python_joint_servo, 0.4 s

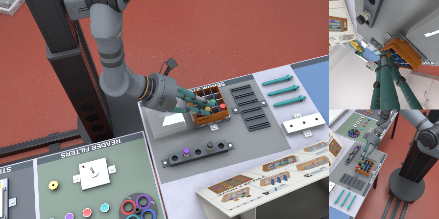R joints 24 91 71 101 -92 -67 118, 295 -422 78, 80 -13 -58, -57 9 -81, 21. Torso joints 775. Camera 88 -939 924, 8 54 -84, 97 -24 -6
arm.servo_j([0.413, 1.588, 1.233, 1.762, -1.610, -1.170, 2.052])
arm.gripper.move(0.021)
torso.move(0.775)

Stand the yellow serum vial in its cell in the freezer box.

arm.servo_j([0.416, 1.584, 1.246, 1.755, -1.608, -1.168, 2.046])
arm.gripper.move(0.036)
